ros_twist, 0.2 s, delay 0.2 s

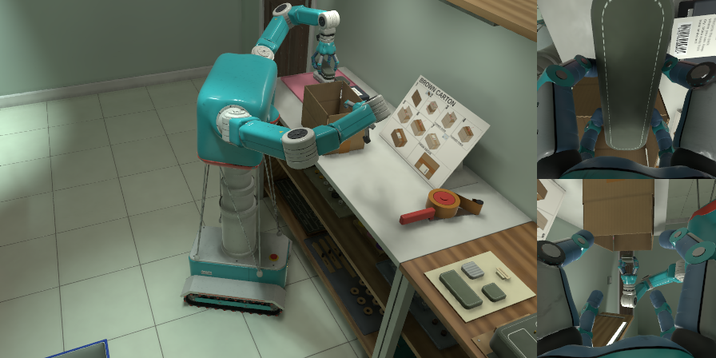R 452 -122 281, -18 79 -58, -78 24 57, 85, tips 0 -49 123, 49 0 123, 0 49 123, -49 0 123. L 324 369 225, 0 0 -100, 36 93 0, 74, tips 0 46 123, 39 0 123, 0 -42 123, -43 0 123. Base. Camera 313 -1585 1112, -9 78 -61, 99 13 2

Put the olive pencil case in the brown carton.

right_twist: {linear: {x: 0.000, y: 0.000, z: 0.000}, angular: {x: 0.00, y: 0.00, z: 0.00}}
right_gripper: {position: 0.086}
right_thumb: {thumb_x: 0.000, thumb_y: 0.000, thumb_z: 0.000}
right_index: {index_x: 0.000, index_y: 0.000, index_z: 0.000}
right_middle: {middle_x: 0.000, middle_y: 0.000, middle_z: 0.000}
right_ring: {ring_x: 0.000, ring_y: 0.000, ring_z: 0.000}
left_twist: {linear: {x: 0.097, y: -0.272, z: -0.003}, angular: {x: 0.01, y: 0.00, z: 0.02}}
left_gripper: {position: 0.060}
left_thumb: {thumb_x: 0.000, thumb_y: 0.000, thumb_z: 0.000}
left_index: {index_x: 0.000, index_y: 0.000, index_z: 0.000}
left_middle: {middle_x: 0.000, middle_y: 0.000, middle_z: 0.000}
left_ring: {ring_x: 0.000, ring_y: 0.000, ring_z: 0.000}
cmd_vel: {linear: {x: 0.000, y: 0.000}, angular: {z: 0.00}}
